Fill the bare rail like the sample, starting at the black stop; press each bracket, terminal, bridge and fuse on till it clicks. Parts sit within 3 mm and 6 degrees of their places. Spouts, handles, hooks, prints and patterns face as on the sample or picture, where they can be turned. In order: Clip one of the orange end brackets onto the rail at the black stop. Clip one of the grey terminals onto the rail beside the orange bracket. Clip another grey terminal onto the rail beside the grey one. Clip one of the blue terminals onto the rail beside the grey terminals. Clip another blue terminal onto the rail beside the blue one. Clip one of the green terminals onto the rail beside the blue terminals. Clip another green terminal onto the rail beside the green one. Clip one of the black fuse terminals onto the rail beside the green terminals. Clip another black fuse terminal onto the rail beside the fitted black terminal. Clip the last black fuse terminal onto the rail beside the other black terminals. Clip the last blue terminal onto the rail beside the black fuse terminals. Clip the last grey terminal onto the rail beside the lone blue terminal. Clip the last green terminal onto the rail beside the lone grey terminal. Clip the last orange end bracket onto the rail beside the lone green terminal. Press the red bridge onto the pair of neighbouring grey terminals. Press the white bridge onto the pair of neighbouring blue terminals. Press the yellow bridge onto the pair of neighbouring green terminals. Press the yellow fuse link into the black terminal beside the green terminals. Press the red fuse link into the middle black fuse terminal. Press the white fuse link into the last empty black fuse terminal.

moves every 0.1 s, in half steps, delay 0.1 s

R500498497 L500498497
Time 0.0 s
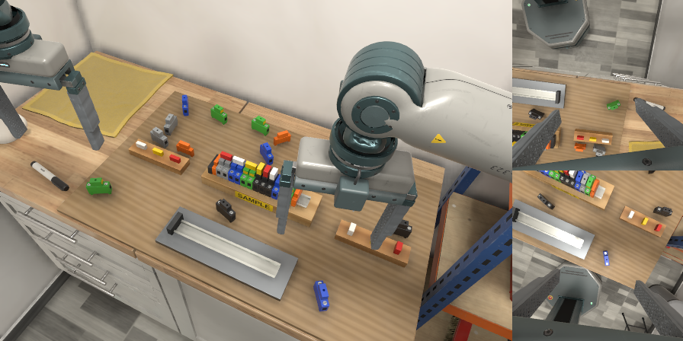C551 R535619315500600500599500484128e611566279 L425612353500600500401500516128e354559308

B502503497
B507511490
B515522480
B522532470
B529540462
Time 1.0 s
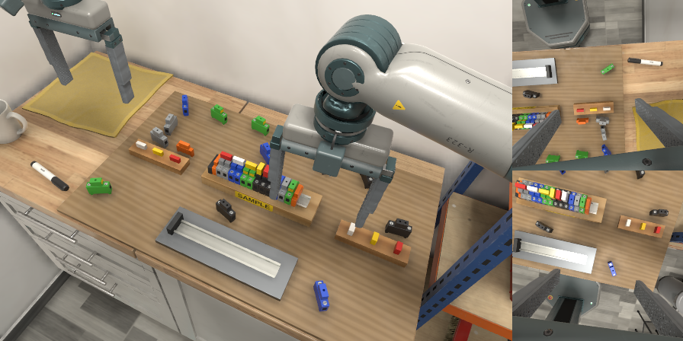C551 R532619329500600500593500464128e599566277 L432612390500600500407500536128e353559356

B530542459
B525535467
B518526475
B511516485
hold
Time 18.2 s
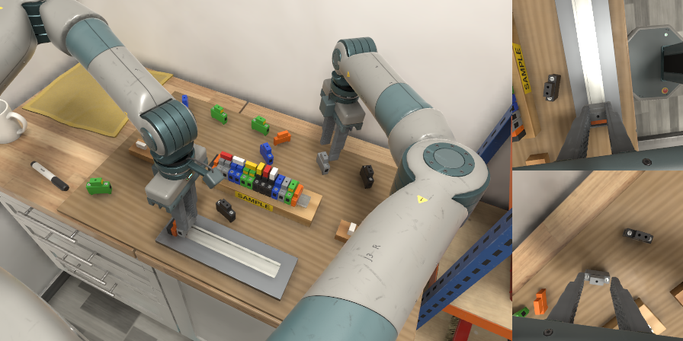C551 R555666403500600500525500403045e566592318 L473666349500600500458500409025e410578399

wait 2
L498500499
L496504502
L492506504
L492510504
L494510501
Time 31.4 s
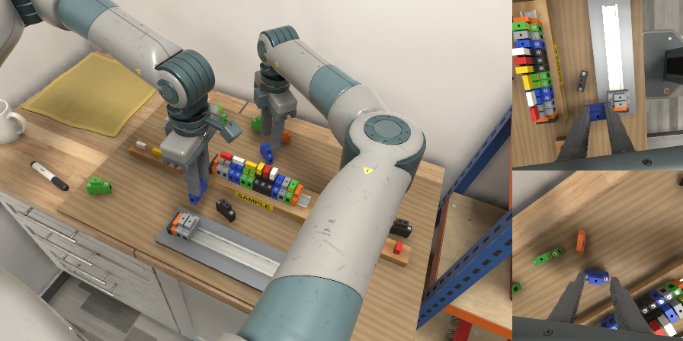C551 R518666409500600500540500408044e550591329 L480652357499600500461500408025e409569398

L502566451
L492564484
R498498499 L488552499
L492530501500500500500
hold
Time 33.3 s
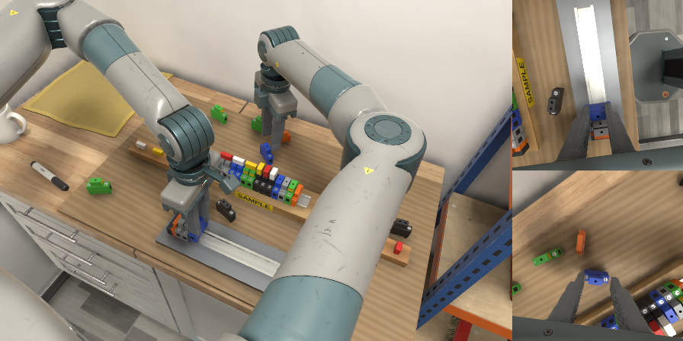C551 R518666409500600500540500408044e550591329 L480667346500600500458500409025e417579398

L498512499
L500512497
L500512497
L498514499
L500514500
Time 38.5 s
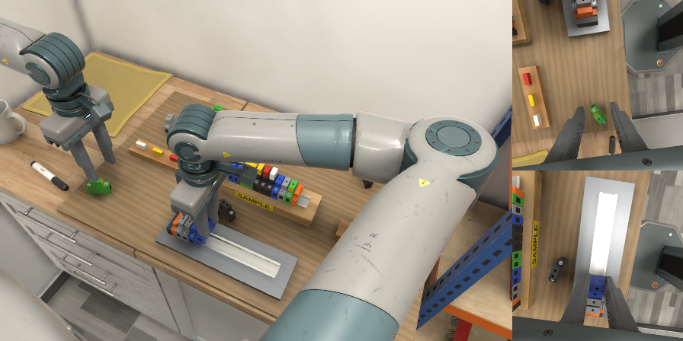C551 R485665344500600500458500409025e564583318 L426654371500600500458500409044e344575391

hold
hold
hold
hold
R498502499
R496506499
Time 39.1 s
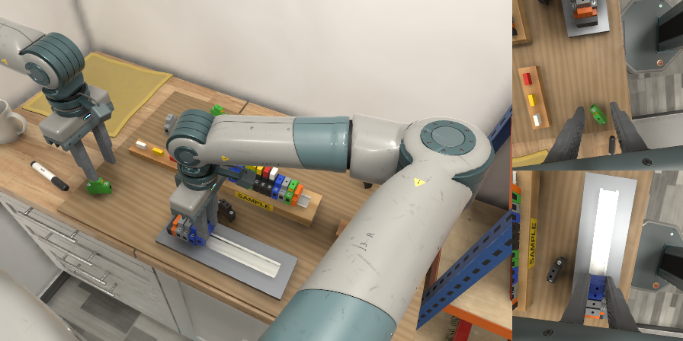C551 R484666344500600500458500409025e564583319 L426654371500600500458500409044e344575391

R494508501
R497510500
R498512499
R500512497
R500512497
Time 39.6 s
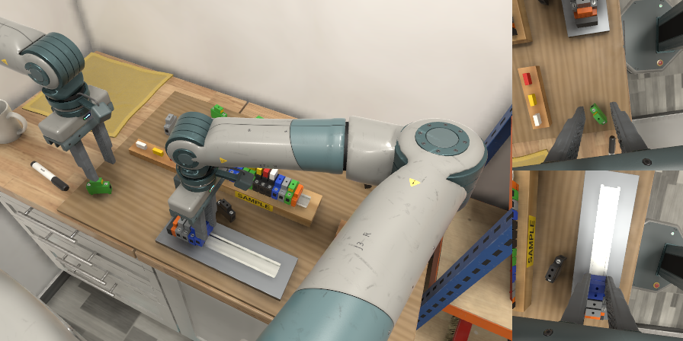C551 R483668344500600500458500409025e563585320 L426654371500600500458500409044e344575391

R501512498
R501512498
R502516497
R502520497
R502524497
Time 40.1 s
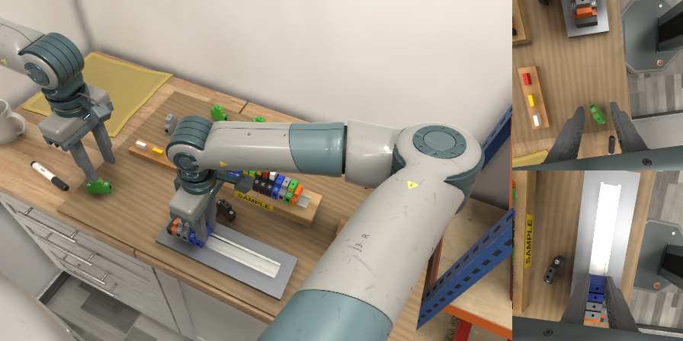C551 R483670344500600501458501409025e563587320 L426653371500600500458500409044e344575391

R502528497 L501498498
R501500498
hold
hold
hold
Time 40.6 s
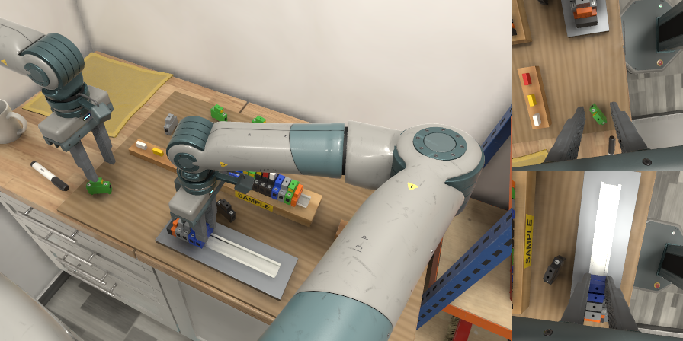C551 R483670344500600501458501409025e563587320 L426654371500600500458500409044e344575391

hold
hold
R501498496
R501496496
hold
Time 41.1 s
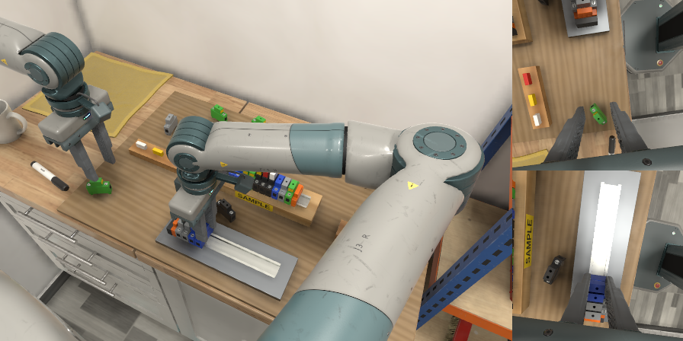C551 R483670344500600501458501409025e563587320 L426653371500600500458500409044e344575391

hold
hold
R501498496500500500513 L510500507
R500500497 L520502523500496500500
L541506548500486500500
R501496496 L559508572500472500500
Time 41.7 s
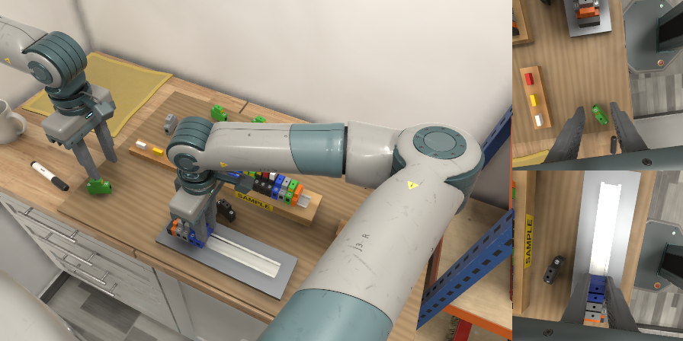C551 R483670344500600501458501409025e563587320 L427654373500600500459500409044e345575391

R501482496 L576512595500456500500e568500526
R504464498500500500517 L587512611503440500500e581500529
R512438504500498500500 L592512617503430500500e587500528
R529418512500496500500 L594514621503426500500e595506527
R564416528500490500500 L594514621503426500500e602508524
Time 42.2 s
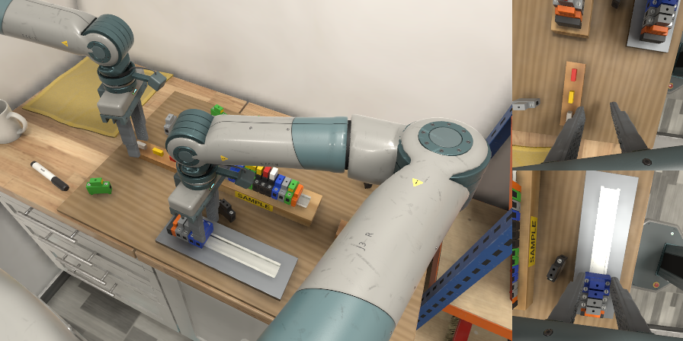C551 R484665344500600501458501409043e564583319 L443656394499600499492499400044e360576397

R599426545500484500500 L594514621503426500500e604512521
R628450556500480500500 L595514619503426500500e610516517
R641468562500476500500 L597514621503426500500e616518512
R645484564500474500500 L596514622504428501500
R645492564501474498500 L593514620504430501500
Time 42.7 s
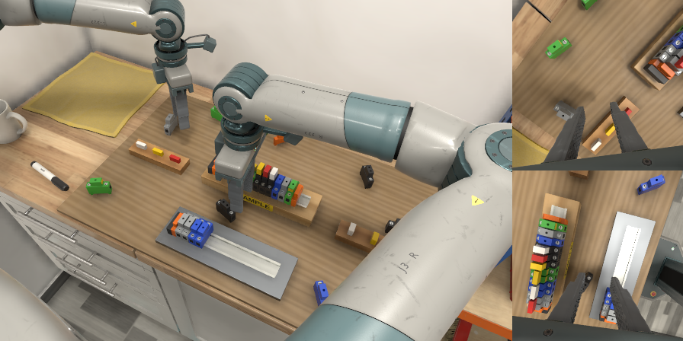C551 R505651355500600500469500405043e575576307 L464660421499600498546499411044e383578401

R645498564501474498500 L586516612506442499500
R645500564501474498500 L575520597504458498500
R643502566501474498500 L553524570504476498500
R643502566501474498500e506514495 L532524541
R642504567501474498500e498512506 L513518520
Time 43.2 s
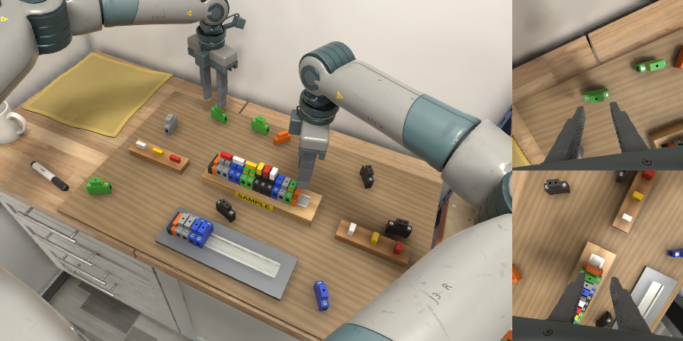C551 R537650370499600500489500401043e583580297 L481664444499600498577499436044e409585400

R642508567502474497500
R641520566502474497500
R637532563502474497500
R621550556501480496500
R598566546501486496500
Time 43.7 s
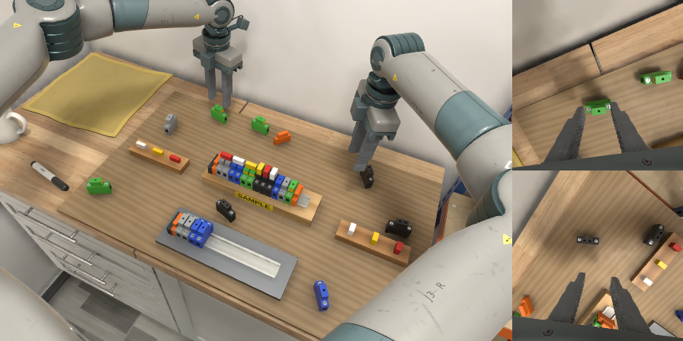C551 R568653385499600500508500400043e582584300 L483667447500600500578500437044e413587400

R560564530
R531554516502496497500
R508530506
hold
hold
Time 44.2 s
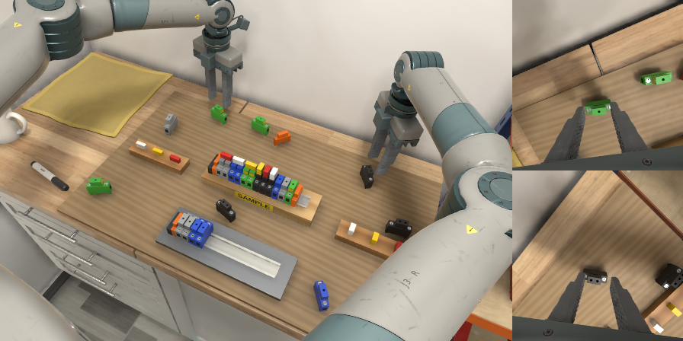C551 R582666391500600500515500401043e578591305 L483667447500600500578500437044e412586400

hold
hold
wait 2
R496498499
hold
hold
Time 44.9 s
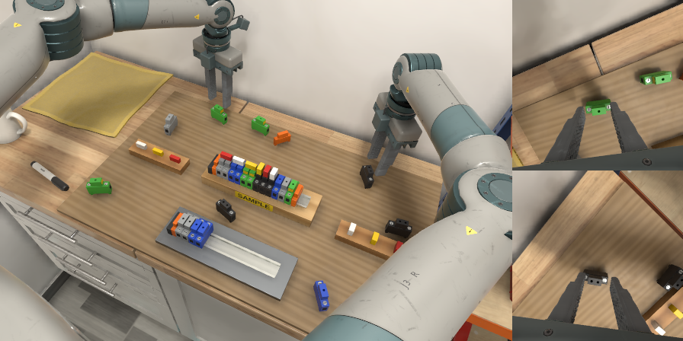C551 R582666391500600501515500401043e578591305 L483667447500600500578500437044e413586400

hold
L499512494
L499526492
L496536492
L496534495
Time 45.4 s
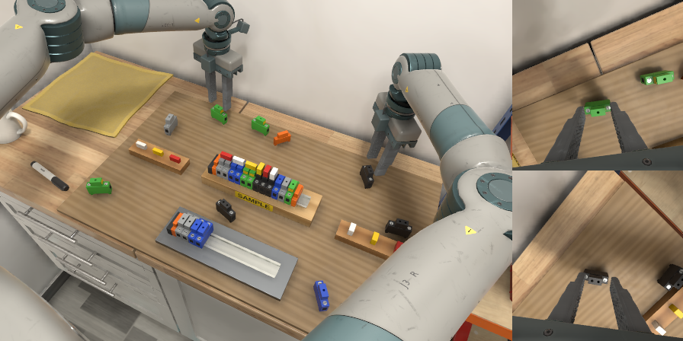C551 R582666392500600501515501401043e578591305 L483670446500600500578500437044e413588400

L497522498
L497512498500500500460
L500504497500500500460
L500500497500500500460
L500498497500500500490
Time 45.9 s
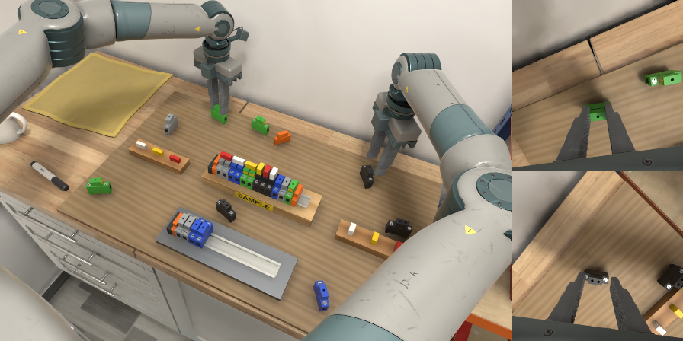C551 R582666392500600501515500401043e578591305 L483674446500600500578500437025e413590400

L498496496500500500490
L498484496500500500490
L499464494500502500500
L498430486500508500500
L500400470500516500500
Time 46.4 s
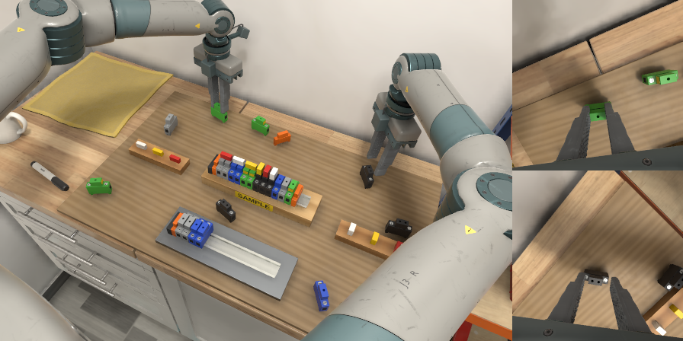C551 R582666392500600500515500401043e578591305 L483671446499600500578500437025e412589400

L503384440500530500500
L506386409500542500500
L506404379500552500500e467438498
L506422362497556500500e469444494
L507444348497558500500
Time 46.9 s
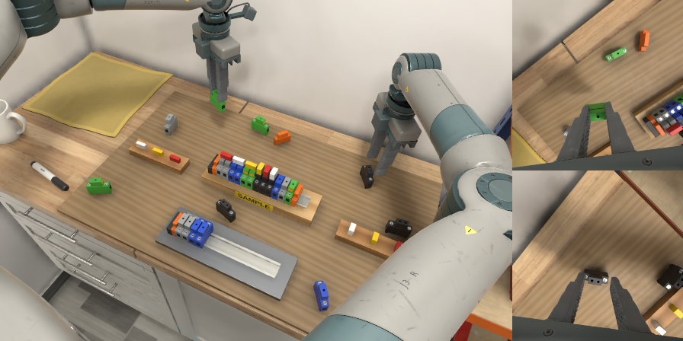C551 R582666391500600501515500401043e578591305 L485648429500600501557501418025e405575400

L508462343497558500500
L509478339497558500500
L508488336496558502500
L508496336496558502500
L508500336497558500500e539490492
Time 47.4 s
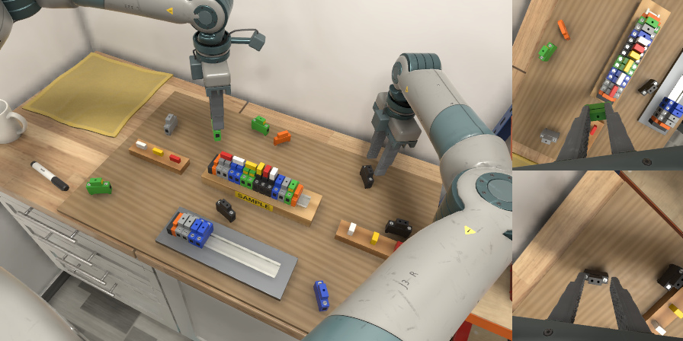C551 R582666392500600500515500401043e577591306 L487641395500600501517501401025e401567399

L508506336497558500500
L510512334497558500500
L510522337497556500500
L509534342497552500500
L509556362497540500500e581526486
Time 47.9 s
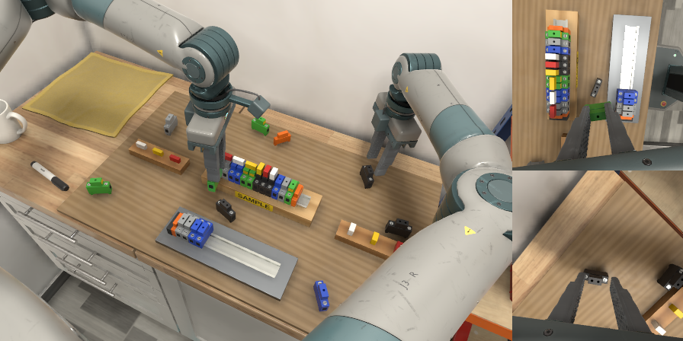C551 R582666391500600501515500401043e577591306 L489644360500600501473501404025e412565397

L505574386497528500500
R497498498 L497586430
L488584469498506499500
L485570494
L486552502
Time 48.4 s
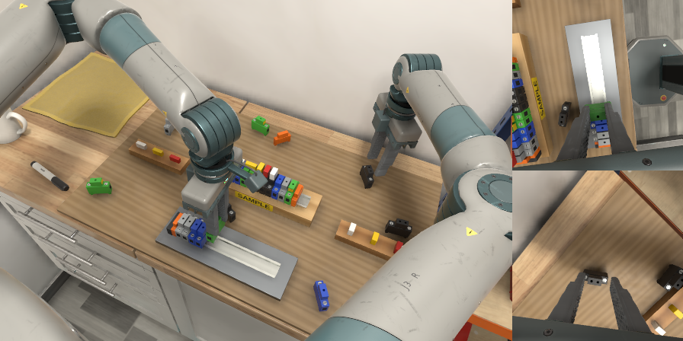C551 R582666391500600501515501401043e577591306 L490661342499600500458499409025e426573394

L492530501
hold
hold
hold
hold
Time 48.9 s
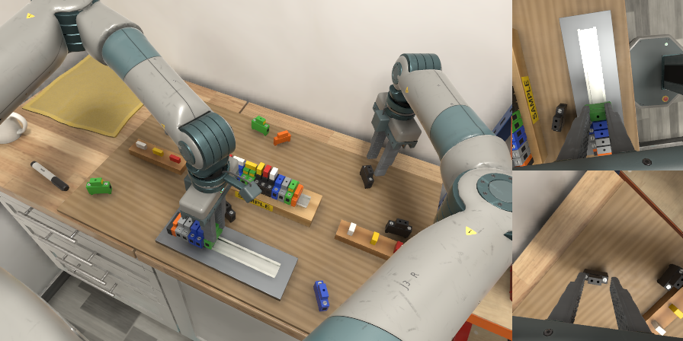C551 R582666391500600501515501401043e577591305 L488666342500600500458500409025e426579395

hold
hold
L497498500
hold
L496498499
L496498499
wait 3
L496500499
L493502500
L490506500
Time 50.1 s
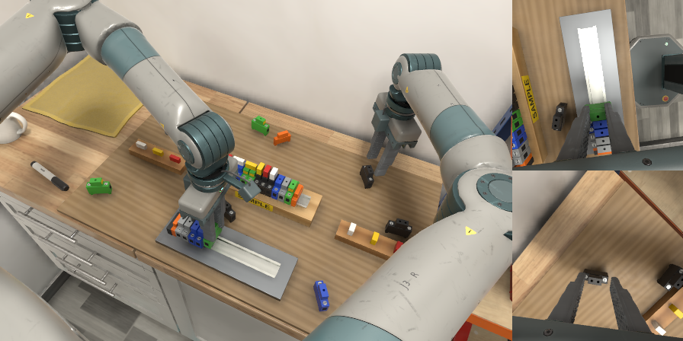C551 R582666391500600501515501401043e577591305 L488666343500600500458500409025e425578395

L490508500
L493510500
L496512499
L497512498
L498512499
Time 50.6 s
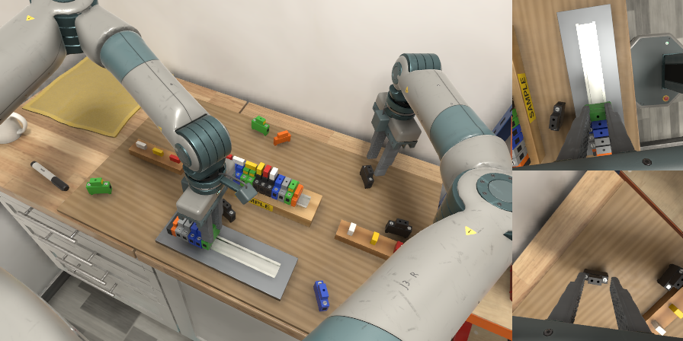C551 R582666391500600501515501401043e577591305 L487669343500600500458499409025e424580396

L498512499
L498512499
L498518499
L498522499
L498526499
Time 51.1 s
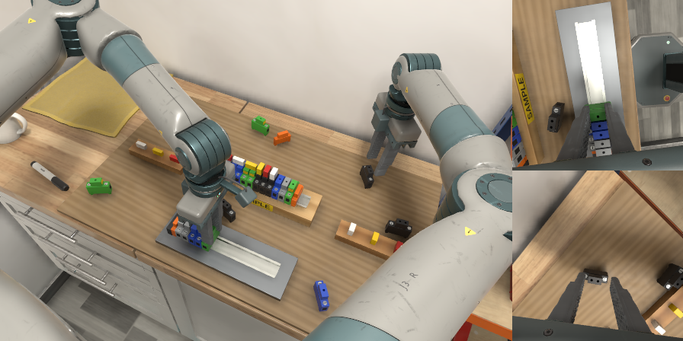C551 R582666391500600501515501401043e577591306 L487670343500600500458500409025e425581396

L498530499
L500500500500500500500
hold
hold
hold
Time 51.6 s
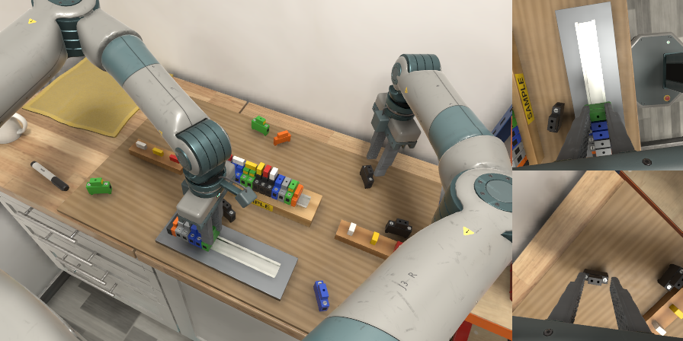C551 R582667392500600500515500401043e577592306 L487670343500600500458500409025e425581396

hold
hold
L498498499
L498496499
hold
hold
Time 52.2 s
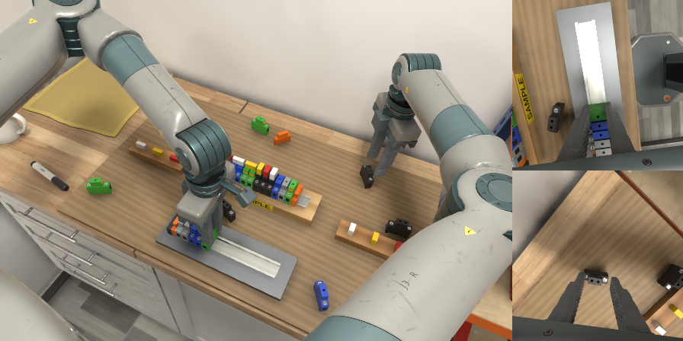C551 R582666391500600501515500401043e577591306 L487670343500600500458500409025e425581396

hold
L498498499500500500513
L498500499
L498500499
L498496499
L498484499
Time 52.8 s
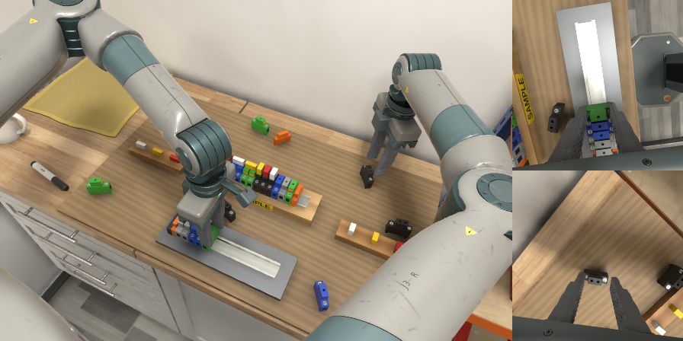C551 R582666391500600501515501401043e577591305 L487670343499600500458500409038e425581396

L496470499498500499506
L481456506498504499500
L461448516500508500500
L425458533500522500500
L395472549500538500500e379480524
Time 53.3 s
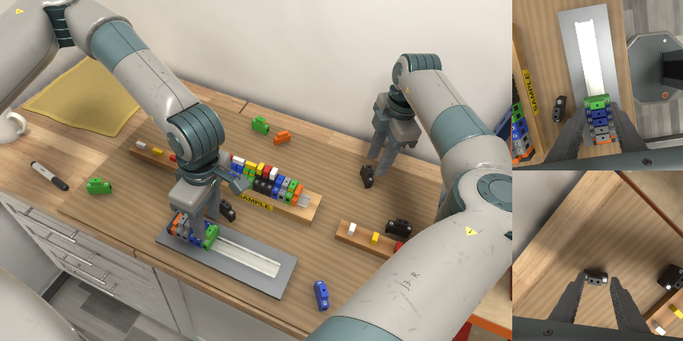C551 R582666391500600501515501401043e577591305 L483663345500600500455500411044e421577397

L374486558500552500500
L367492560500560500500
L365496559499562502500
L365496559500562503500e327508497
L367496560502562501500e326506482
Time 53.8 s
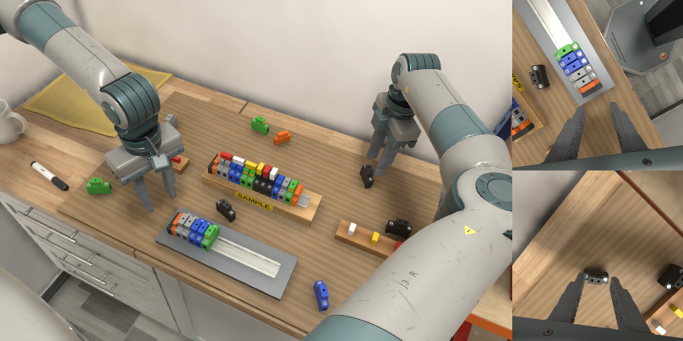C551 R582666392500600501515500401043e577591306 L456660357500600500423500436044e389575401

L367496560502564501500
L367498560500564503500
L368502559500562503500
L383514552499550502500e353528442
L402526544500536500500e384528445
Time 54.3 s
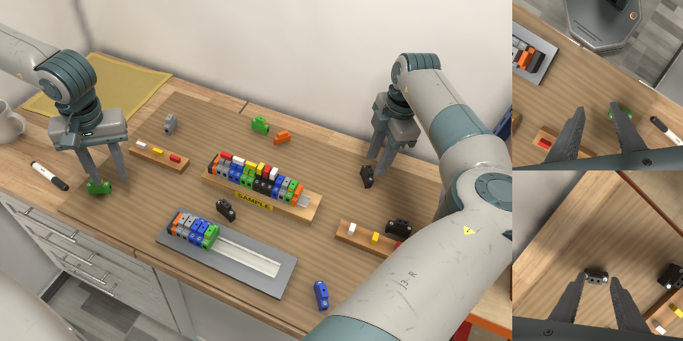C551 R582666392500600501515500401043e577591306 L427660371500600500402500478044e349579393

L434534528502520501500
L464532515
L486522505
hold
hold
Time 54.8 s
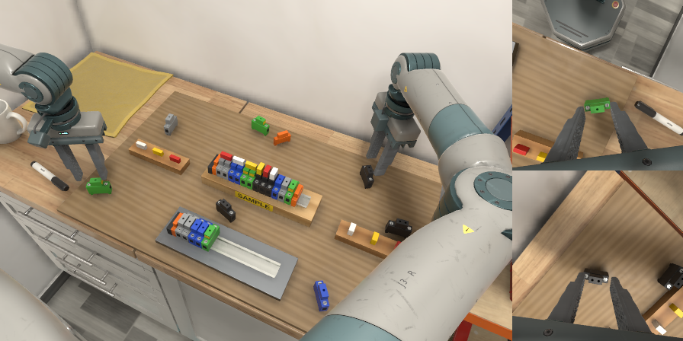C551 R582666392500600501515500401043e577591306 L415666376500600500400500490044e332584385

hold
hold
hold
L502498497
hold
hold
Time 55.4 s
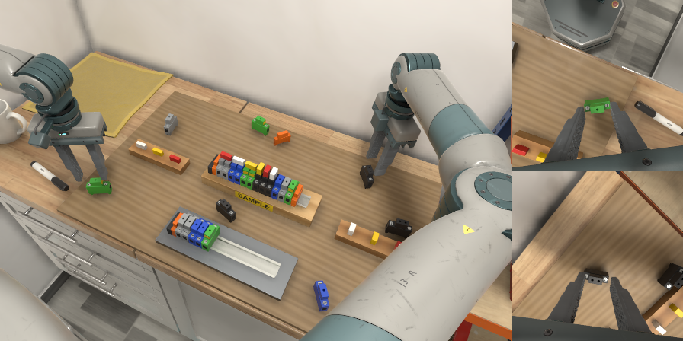C551 R582666392500600501515500401043e577591306 L415666376500600500401500490044e332584385

hold
L501512496500502500500
L500528497
L500538497
L500536497
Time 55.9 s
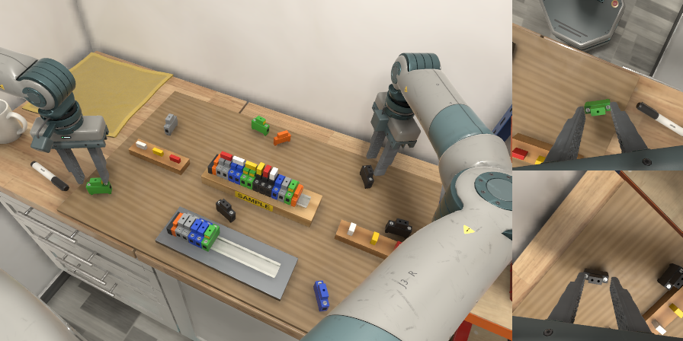C551 R582666392500600501515500401043e577591306 L416669376500600500400500491044e333585386

L500526497
L500514497500500500460
L501504498500500500460
L500500497500500500475
hold
L500498497
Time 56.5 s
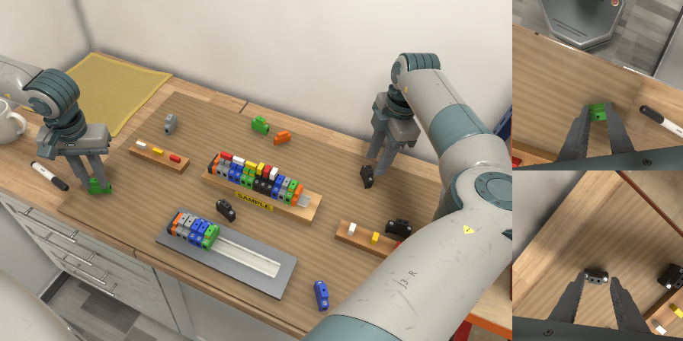C551 R582666392500600501515500401043e577591306 L416674376500600500400500491025e334588386

L502486497
L510470493500498500500
L538454479500492500500
L570446463500482500500e586462542
L606444449500466500500e629452557
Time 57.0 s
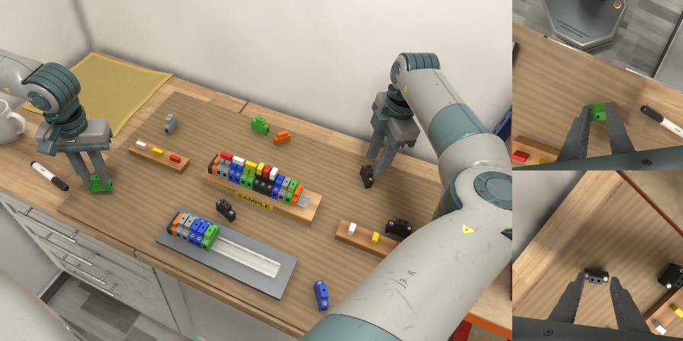C551 R582666392501600500515500401043e577591306 L419669374500600500401500488025e336586387

L625446441500452500500
L635448434500444500500
L636450432500442500500
L637450431500442500500e679456525
L636452432500440497500e676452505
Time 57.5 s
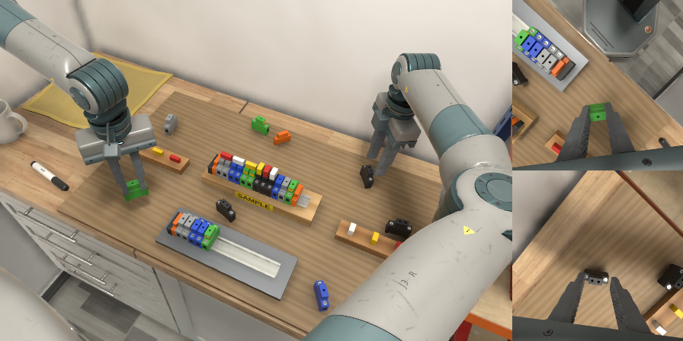C551 R582666392500600500515500401043e577592306 L447658362499600500412499453025e370576399

L636454432500440497500
L636458432500440497500
L639468432501440498500
L636484432501444498500e655478464
L621516439501454498500e640504463
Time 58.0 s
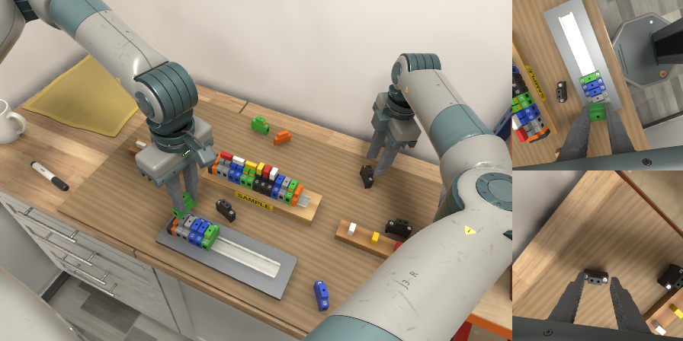C551 R582666391500600501515500401043e577591306 L478649347499600500442499419025e408566398

L597548451500468497500e610526470
L556572472500482497500
L516578492
L492568504
L485552506
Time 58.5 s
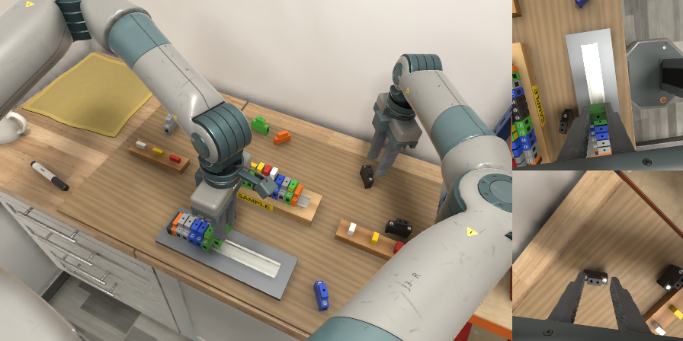C551 R582666391500600501515501401043e577591306 L494661340499600500458500409025e431571392

L489530504
hold
L497502498
L497500498
hold
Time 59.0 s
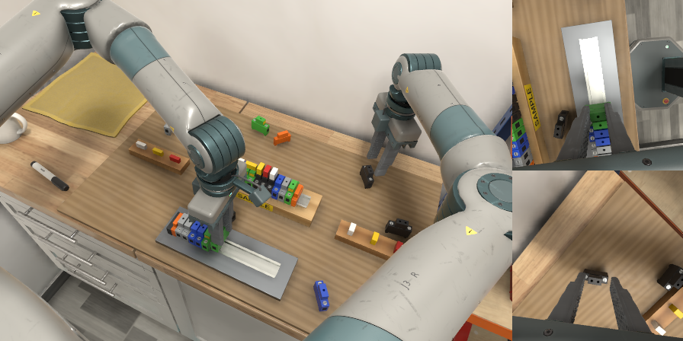C551 R582666391500600501515501401043e577591305 L492666340500600500458500409025e430576393

hold
hold
L496498499
L494498501
hold
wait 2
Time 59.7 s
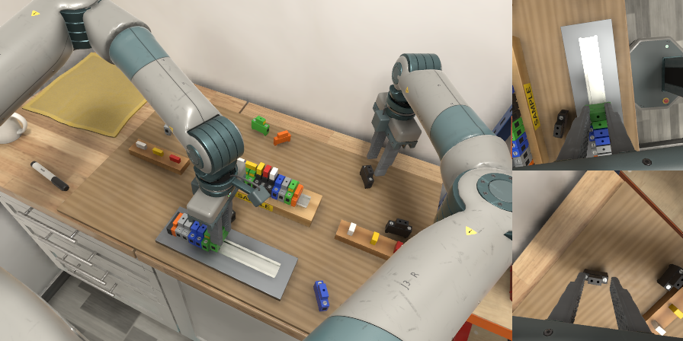C551 R582666391500600501515501401043e577591305 L492666341500600500458500409025e430576393

hold
L496500499
L493504500
L490508503
L492510501
L494510501
L496512499
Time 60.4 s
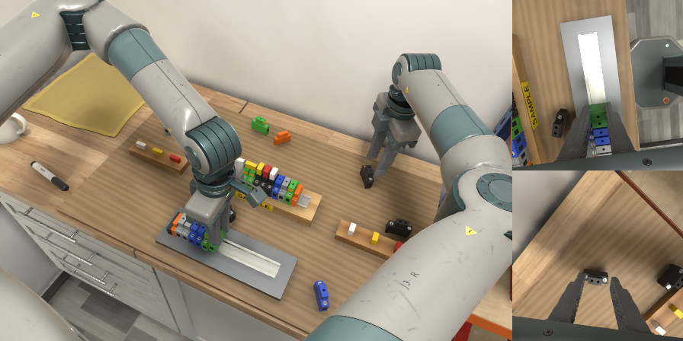C551 R582666391500600501515501401043e577591305 L491668341500600500458500409025e429577394

L496512499
L498512499
L498512499
L498514499
L498520499
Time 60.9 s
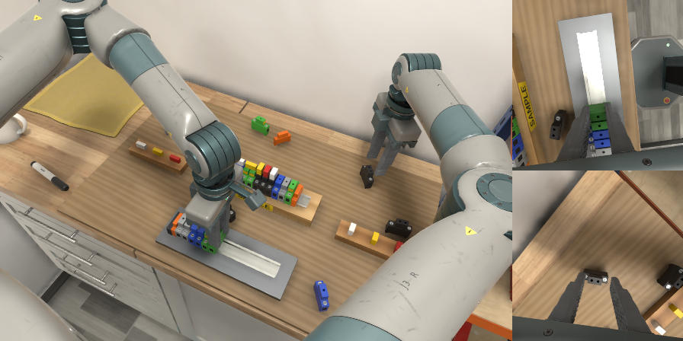C551 R582666391500600501515501401043e577591306 L490670341500600500458500409025e429578394

L497524500
L497530500
L497532500
L498500499
hold
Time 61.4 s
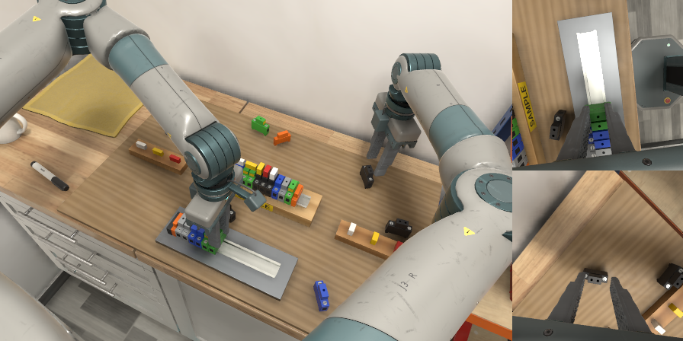C551 R582666391500600501515501401043e577591306 L490670341500600500458500409025e429579394

hold
L498498499
hold
hold
L498496499
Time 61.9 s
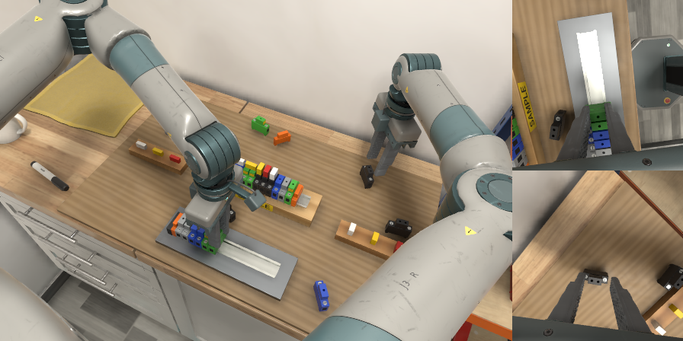C551 R582666391500600501515501401043e577591306 L490670341500600500458500409025e429579394

hold
L498494499
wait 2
R494514501500504500500 L498498499500500500513
R494528505500506500500
R494540505500506500500
R496538502 L496498499
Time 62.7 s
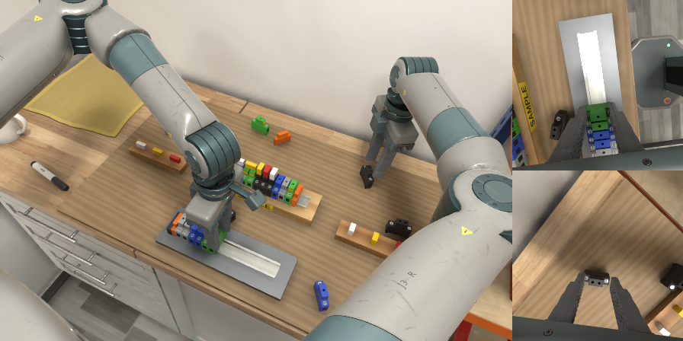C551 R582669392500600500513500401043e577593306 L491670341500600500458500409038e429579394

R497526500 L496484499
R497512498501500498460 L493468500500500500506
R497504498501500498460 L477450508
R498500496500500500471 L454442518
L420444537
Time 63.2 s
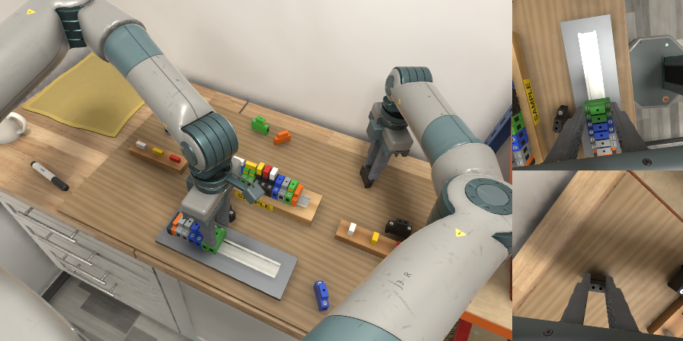C551 R582674392500600501512501401025e576596307 L489664342500600500458500409044e428576394

R497496498 L389454551e367470530
R497484498 L367464560e341476528
R494466495 L360468563e327482520
R486434492500502500500 L359470561e321490508
R473406482500506500500 L361472561e320498497
